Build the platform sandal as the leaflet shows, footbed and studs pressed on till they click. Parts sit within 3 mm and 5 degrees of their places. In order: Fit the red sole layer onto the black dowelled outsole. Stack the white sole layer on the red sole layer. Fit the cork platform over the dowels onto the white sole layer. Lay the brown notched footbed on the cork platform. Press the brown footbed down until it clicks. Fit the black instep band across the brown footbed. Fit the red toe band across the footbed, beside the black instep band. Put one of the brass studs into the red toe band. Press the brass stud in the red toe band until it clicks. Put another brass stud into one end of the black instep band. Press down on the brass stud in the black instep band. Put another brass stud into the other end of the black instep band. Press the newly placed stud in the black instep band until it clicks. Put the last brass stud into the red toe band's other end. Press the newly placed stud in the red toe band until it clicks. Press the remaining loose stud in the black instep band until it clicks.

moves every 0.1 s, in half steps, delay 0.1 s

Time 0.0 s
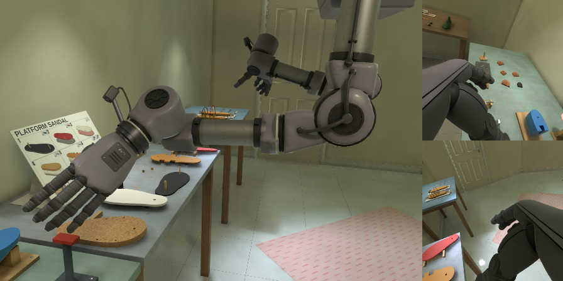C515 R535528560449571549575508565096t515488623i526605624m505606625r484606622l460602603e607519483 L435557374425564514509489599096t515512623i526395624m505394625r484394622l460398603e554525386

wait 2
Rr501490501l500498501
Rr504458494l505476507
Rr505437467l511447495
Rr503449447l512440467
Rr501478457l507462454
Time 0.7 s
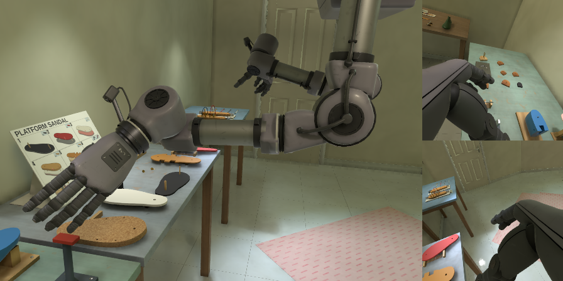C515 R535528560449571550575508565096t515488623i526605624m505606625r488562614l466575610e607519483 L434557374425564514509489599096t515512623i526395624m505394625r484394622l460398603e554525386

Rr500496479l502490466
Rr500499493l499501485
Rr500500495l500501494
R501508511498496496500l500500496 L506488505502502501500
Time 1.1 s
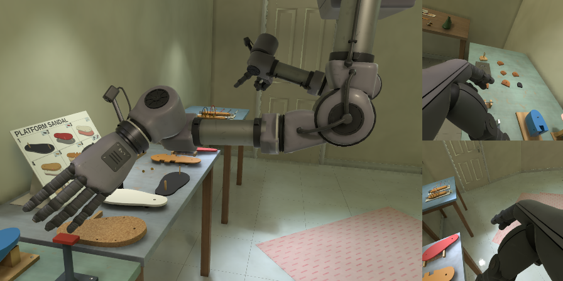C515 R535528560449571550575508565096t515488623i526605624m505606625r489539570l473538564e607519483 L434557374425564514509489599096t515512623i526395624m505394625r484394622l460398603e554525386

R503518531496492492500 L518472512503506503500
R508534556493486486500 L534454525505512507500
R511548579490480484500 L547434534506516508500
R512556590488476480500 L554422539508518509500
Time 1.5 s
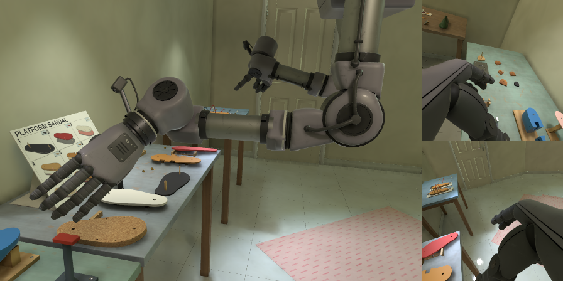C515 R535532566451575545572506569096t515488623i526605624m505606625r489540566l473538560e612520497 L438551377424562519514487598096t515512623i526395624m505394625r484394622l460398603e559525386

R511556594488476477500 L555416540510518510500
R509556593486476476500 L554416539508518512500
R509558596486474476500 L555414540508518512500
R511560597486474476500 L555418540508518512500
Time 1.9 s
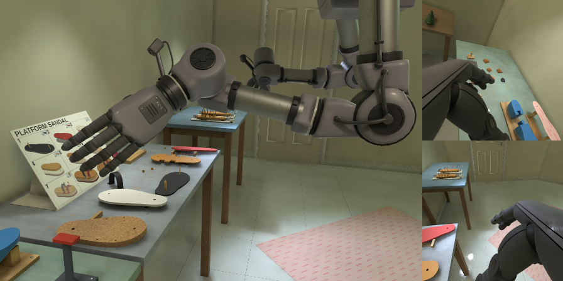C515 R538545585456585529559503581096t515488623i526605624m505606625r489540566l473538560e623509535 L450533386423555532528483595096t515512623i526395624m505394625r484394622l460398603e572524388

R510560591487474479500 L550422536508518509500
R511560594488474477500 L543430533506516508500
R511558594488476477500 L531450525505512507500
R506558593487476479500 L518472512503508505500
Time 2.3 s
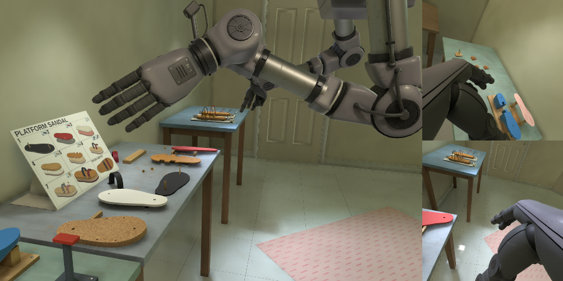C515 R541558605468594513543502590096t515488623i526605624m505606625r489540566l473538560e623494558 L461516394424548545540480589096t515512623i526395624m505394625r484394622l460398603e582521397

R508560592487474479500 L507488504
R508560592488474477500
R506558588489476478500
R503550569491480482500
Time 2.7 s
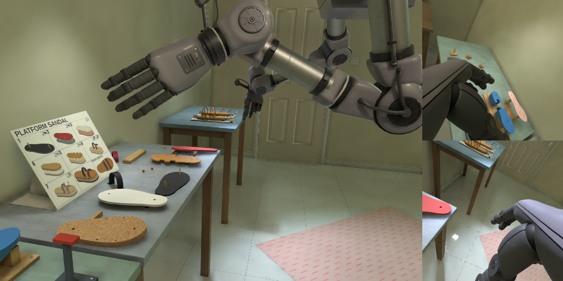C515 R543571625482598499527506596096t515488623i526605624m505606625r489540566l473538560e614495563 L463513396425545548544480588096t515512623i526395624m505394625r484394622l460398603e584521400

R502538551493484486500
R501524527496490492500
R500512510
hold
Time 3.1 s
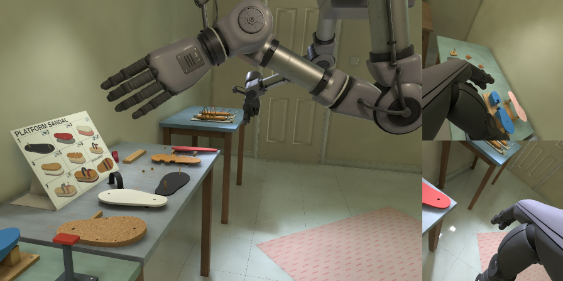C515 R545578636492599492516510598096t515488623i526605624m505606625r489540566l473538560e602500562 L463513396425545548544480588096t515512623i526395624m505394625r484394622l460398603e584521400

hold
hold
hold
B500499501
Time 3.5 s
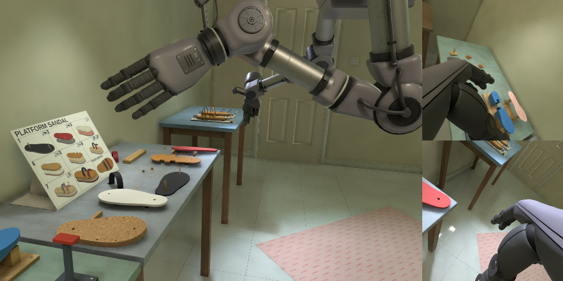C515 R544579636493599492516509598096t515488623i526605624m505606625r489540566l473538560e601500562 L463513396425545548544480588096t515512623i526395624m505394625r484394622l460398603e584521400

B502492505
B504481512
B507467521
B510455529
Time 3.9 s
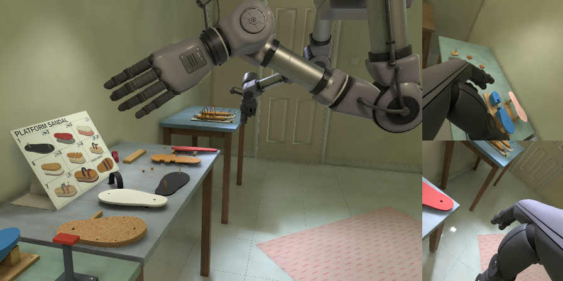C515 R540579640493599492514509599096t515488623i526605624m505606625r489540566l473538560e599500566 L464513398424545546542480589096t515512623i526395624m505394625r484394622l460398603e585521403

B513447534
B515441538
B516437541
B515438541
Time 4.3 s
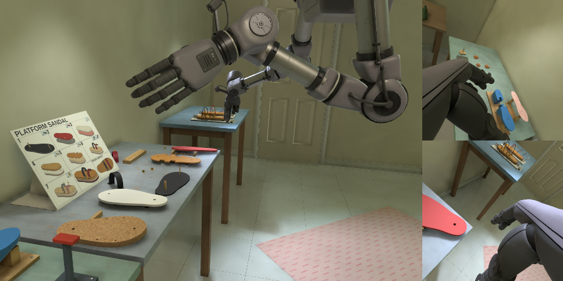C515 R520579659494599491504509600096t515488623i526605624m505606625r489540566l473538560e588500589 L469513410419545538533480592096t515512623i526395624m505394625r484394622l460398603e589521426

B514440539
B513447534
B511455529
R500502497500500500500 B509465523
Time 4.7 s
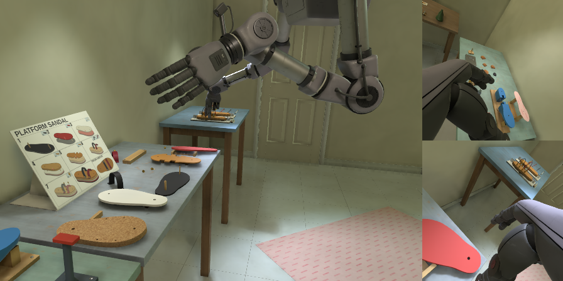C515 R497579676495599491493509599096t515488623i526605624m505606625r489540566l473538560e571500615 L474513424416545529522480595096t515512623i526395624m505394625r484394622l460398603e591521453

B505478514
B502491507
hold
hold
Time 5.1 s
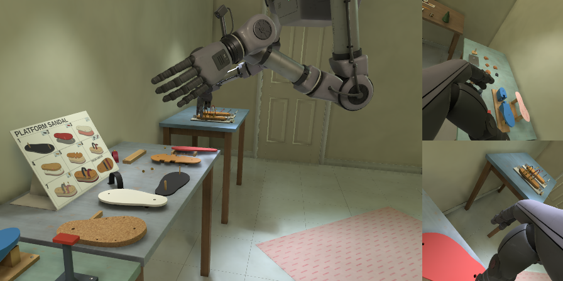C515 R488579682495599491489509599096t515488623i526605624m505606625r489540566l473538560e563501625 L475513428415545526518480596096t515512623i526395624m505394625r484394622l460398603e591521464

hold
hold
hold
hold
R500504500 L500504500
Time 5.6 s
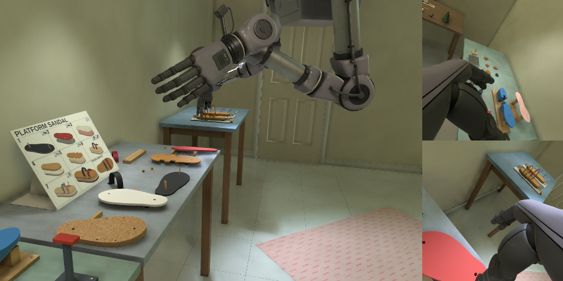C515 R488579681495599490489509599096t515488623i526605624m505606625r489540566l473538560e563501624 L475513427415545526519480596096t515512623i526395624m505394625r484394622l460398603e591521464

R500514500e500514500 L500514500e500514500
R500528500e502528501 L500528500e499530502
R500540500e500540500 L500542500e500542500
R500550500e497548495 L500550500e504542498
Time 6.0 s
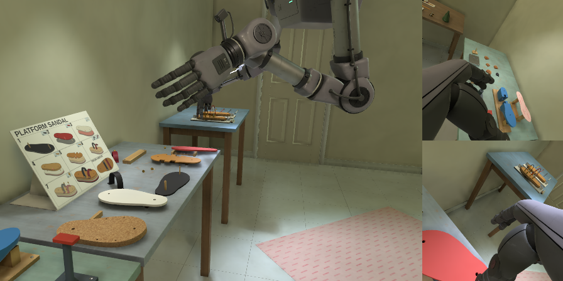C515 R488582681495599490489509599096t515488623i526605624m505606625r489540566l473538560e563504624 L475516428415545526519480596096t515512623i526395624m505394625r484394622l460398603e591523464

R500554500e494550492 L500554500e507542498
R500550500e495548496 L500550500e504542498
R500540500e500542500 L500540500e500542500
R500540500e502542501 L500540500e500542500
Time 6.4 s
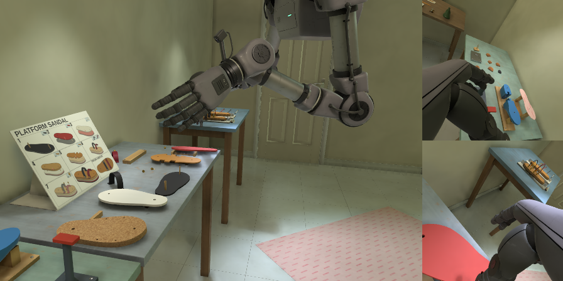C515 R488592681495599490489509599096t515488623i526605624m505606625r489540566l473538560e562514623 L475526428415545526519480596096t515512623i526395624m505394625r484394622l460398603e592532464

R500540500e502540501 L500540500e499542502
R500542500e502542501 L500542500e500542500
R500542500e500542500 L500542500e500544500
R500542500e500542500 L500542500e500542500
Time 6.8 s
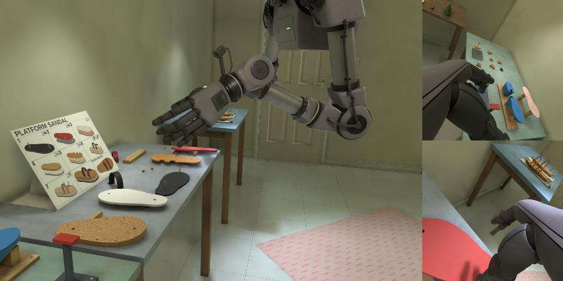C515 R488601681495599490489509599096t515488623i526605624m505606625r489540566l473538560e562522623 L475534428415545526519480596096t515512623i526395624m505394625r484394622l460398603e592541464

R500538500e503538503 L500538500e497542500
R500528500e508534509 L500530500e493546502
R500512500e506518508 Le493528502
hold
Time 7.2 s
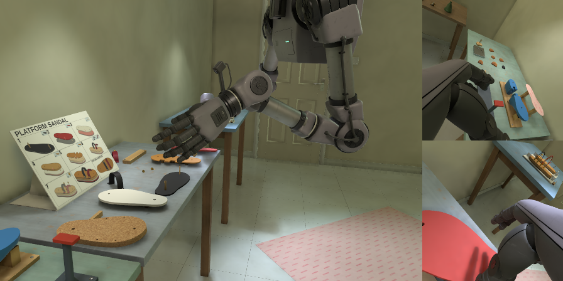C515 R488610681495599490489509599096t515488623i526605624m505606625r489540566l473538560e563531624 L475543428415545526519480596096t515512623i526395624m505394625r484394622l460398603e591550464

hold
hold
hold
R506510502 L500502500
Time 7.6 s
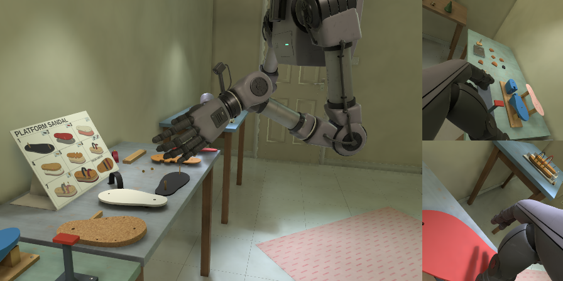C515 R488610681495599490489509599096t515488623i526605624m505606625r489540566l473538560e563531625 L475543428415545526519480596096t515512623i526395624m505394625r484394622l460398603e591551464

R510520503500502500500
R509528502
R503528500
R498518499
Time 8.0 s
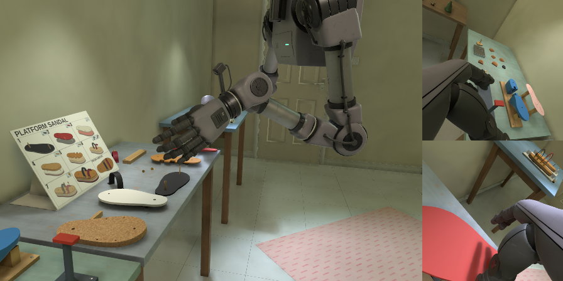C515 R490613681495599490490509599096t515488623i526605624m505606625r489540566l473538560e562533623 L475544428415545526519480596096t515512623i526395624m505394625r484394622l460398603e591551464

hold
hold
R498516499
R498532496
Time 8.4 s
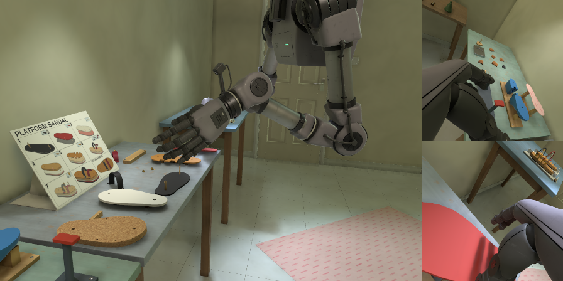C515 R490615681495599490490509599096t515488623i526605624m505606625r489540566l473538560e561534621 L475544428415545526519480596096t515512623i526395624m505394625r484394622l460398603e591551464

R497542495
R497542497
R498536499
R500528497
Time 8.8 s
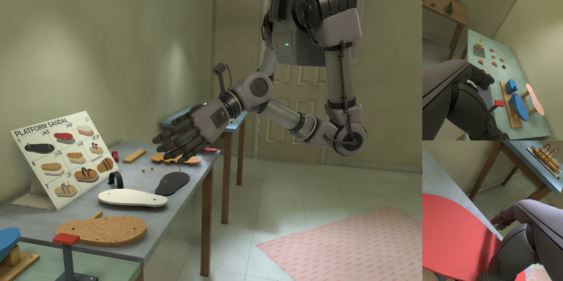C515 R489622681495599490490509599096t515488623i526605624m505606625r489540566l473538560e555538617 L475544428415545526519480596096t515512623i526395624m505394625r484394622l460398603e591551464

hold
R500506497
Rt500503501i500497501m500496500
Rt500505501i500495501m500494500
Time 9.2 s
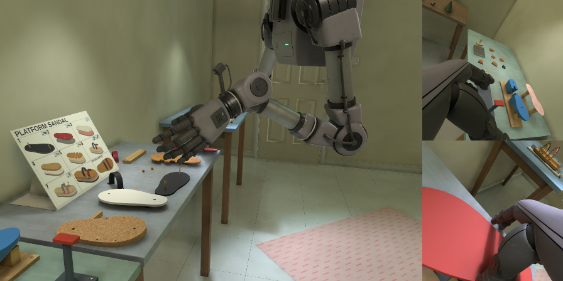C515 R489626681495600491490508599096t515488623i526605624m505605625r489540566l473538560e552539614 L475544428415545526519480596096t515512623i526395624m505394625r484394622l460398603e591551464

hold
Ri500497500m500493501
Ri500501500m500493501
hold
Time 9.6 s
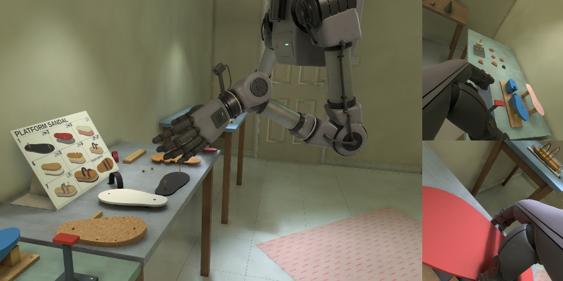C515 R489626681495600491490508599096t515491624i526602625m505602624r489540566l473538560e552539614 L475544428415545526519480596096t515512623i526395624m505394625r484394622l460398603e591551464

Rt500501501m500494501
R503504497m500494500
Ri500499500
Rt500503501i500498501m500499501
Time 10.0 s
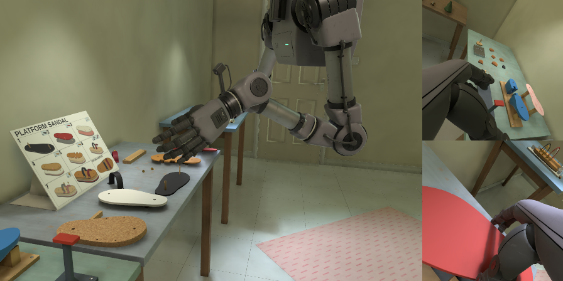C515 R489626681495600491490508599095t515491624i526603625m505599625r489540566l473538560e552539614 L475544428415545526519480596096t515512623i526395624m505394625r484394622l460398603e591551464

Rt500517503i499492502m500494501r500500498l500500499
Rt501532503i499485503m500487500r500500497l500500497
Rt502541501i499480503m500481499r500500497
Rm500480499r500500497
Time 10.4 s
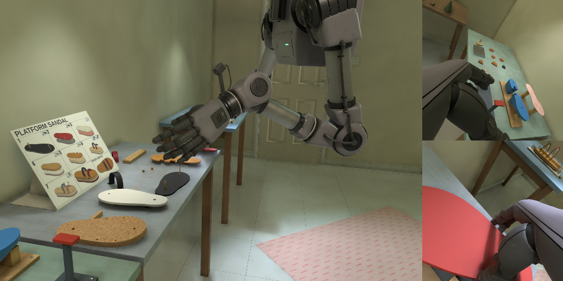C515 R489626681495600491490508599090t514495625i526602625m505598625r489540564l473538558e552539614 L475544428415545526519480596096t515512623i526395624m505394625r484394622l460398603e591551464

R503494497i499479503r500500497l500500498
R503476497r500500497l500500498
R501454498498496499500r500500497l500500498
R503436497498490496500r500501497l500500498
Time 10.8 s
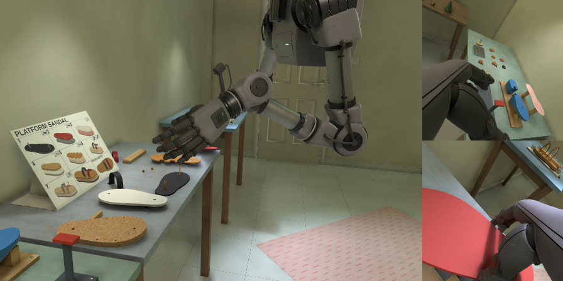C515 R489623680495599491490509599089t514496625i526602626m505597625r489540560l473538555e554538616 L475544427415545526519480596096t515512623i526395624m505394625r484394622l460398603e591551464

R506440489495482491500
R511458480491474485500t503537500r500501498l500501498
R512474473491468482500
R514480470491466482500
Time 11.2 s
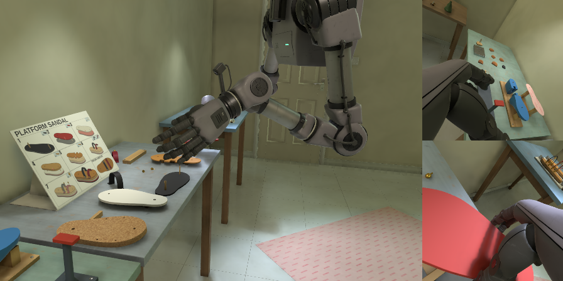C515 R491612677505599487476514596089t514496625i526601626m505597625r488541557l473538553e563532624 L475544428415545526519480596096t515512623i526395624m505394625r484394622l460398603e591551464

R514484470490466484500r500501499l500501498
R516486471490466484500
R514488470490466484500
R517490470491466485500
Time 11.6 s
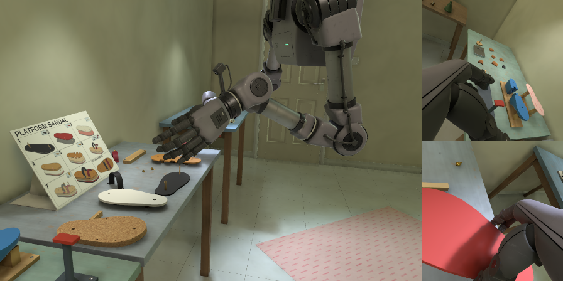C515 R495609670520597484455523586088t514496625i525601626m505597625r488542556l472539551e568527628 L475544428415545526519480596096t515512623i526395624m505394625r484394622l460398603e591551464

R515492469490464487500
R517492470490464487500
R515492469489466488500
R517494470490466490500
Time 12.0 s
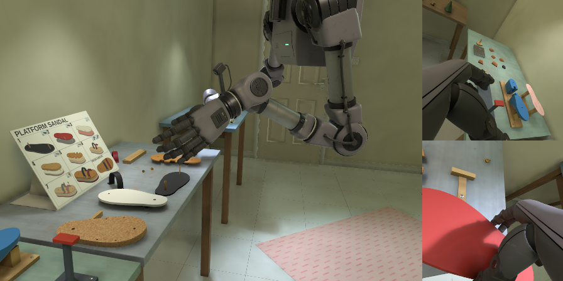C515 R499607664534593485437534570088t514496625i525601626m505597625r488542556l472539551e571523632 L475544428415545526519480596096t515512623i526395624m505394625r484394622l460398603e591551464

R517496470490464490500
R517496467490464490500
R515494469489464491500
R517496470489464491500
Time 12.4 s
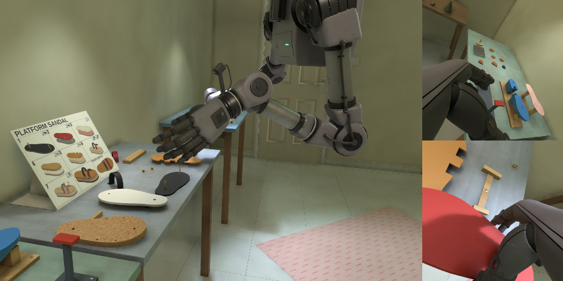C515 R503606657544589489425543549088t514496625i525601626m505597625r488542556l472539551e573519634 L475544428415545526519480596096t515512623i526395624m505394625r484394622l460398603e591551464

R518496468489464491500t504537500r500501499l500501500
R517496467489464494500
R517498470489464494500
R517498470489464494500
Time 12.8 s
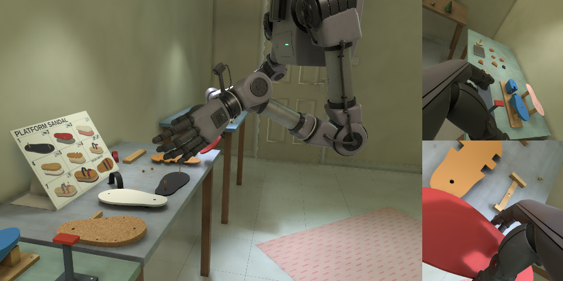C515 R506605651550586495418550527088t515496625i525601626m505597625r488543556l472540551e575515636 L475544428415545526519480596096t515512623i526395624m505394625r484394622l460398603e591551464

R517498470488464495500
R517498470488464495500
R518498468488464495500
R517498467488464498500
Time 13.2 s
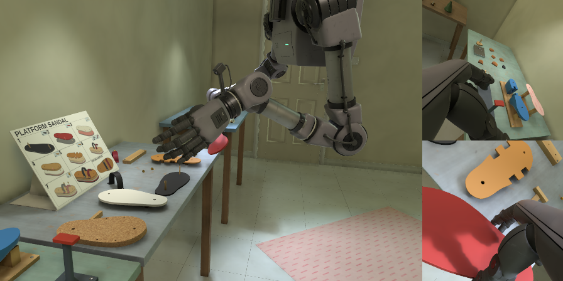C515 R510605645554584502416554501088t515496625i525601626m505597625r488543555l472540551e576512638 L475544428415545526519480596096t515512623i526395624m505394625r484394622l460398603e591551464

R515498469488464498500
R517498470488464498500
R517500467487464500500
R518500468487462500500
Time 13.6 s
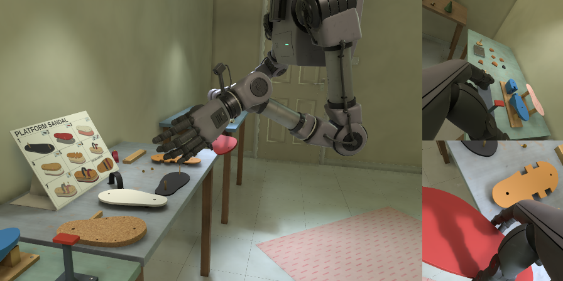C515 R513605639553584510420554474088t515496625i525601626m505597625r488543555l472540551e577510639 L475544428415545526519480596096t515512623i526395624m505394625r484394622l460398603e591551464

R518500468487464500500
R515500469487466500500
R515500469486464501500t502536500
R515500469486464504500
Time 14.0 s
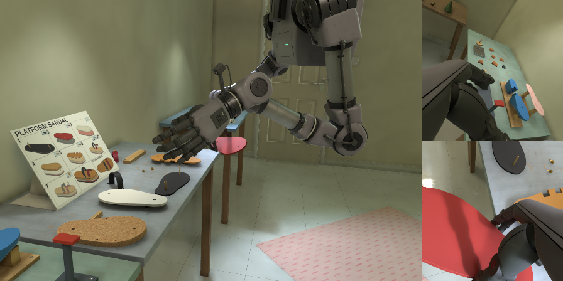C515 R517605631549585517432550446088t515496625i525601626m505597625r488543555l472540551e578509639 L475544428415545526519480596096t515512623i526395624m505394625r484394622l460398603e591551464

R518500468486464504500
R518500468486464504500
R517502467485464506500
R515502469485466506500
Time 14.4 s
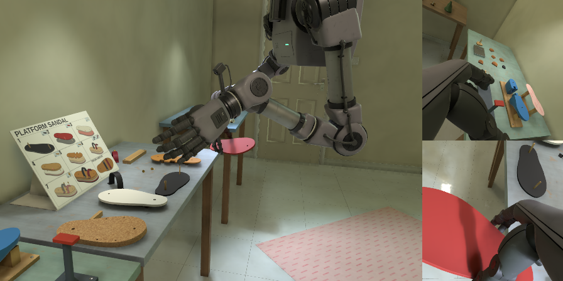C515 R520605625540589521448541425088t515496625i525601626m505597625r488543555l472540551e579508639 L475544428415545526519480596096t515512623i526395624m505394625r484394622l460398603e591551464

R515502469485466506500
R517502467485466506500
R517502467484466507500
R517502467484466507500
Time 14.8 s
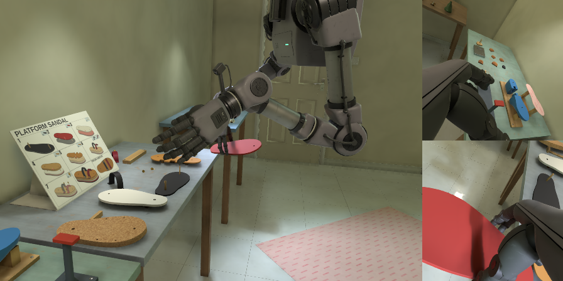C515 R523606618531593520468530410088t515496625i525601626m505597625r488543555l472540551e581509638 L475544428415545526519480596096t515512623i526395624m505394625r484394622l460398603e591551464

R515504469482466509500
R515504469482468509500
R517504467482468509500
R517506467483468512500
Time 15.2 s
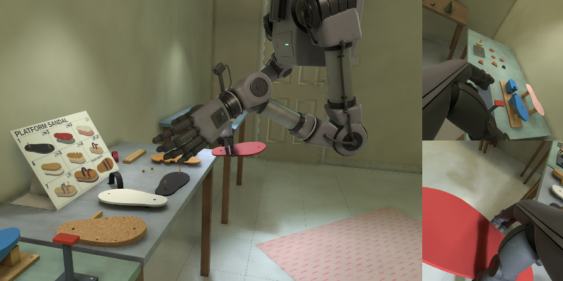C515 R526607611520597515489517402088t515496625i525601626m505597625r488543555l472540551e583511637 L475544428415545526519480596096t515512623i526395624m505394625r484394622l460398603e591551464

R515508466483468512500
R517508467481468510500
R515508469481470510500
R514510470483472512500t501536500i499480503
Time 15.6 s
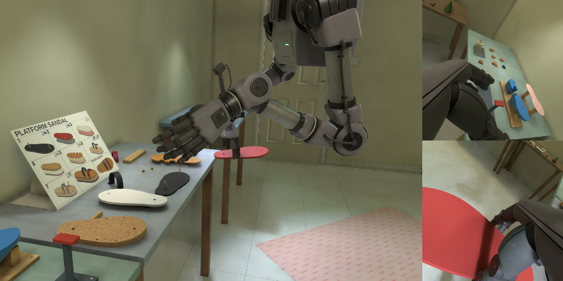C515 R529608603509599505512504401088t515495625i525601626m505597625r488543555l472540551e585515634 L475544428415545526519480596096t515512623i526395624m505394625r484394622l460398603e591551464

R513510472484476510500
R510508482488482508500
R505504491493488505500
R503502497
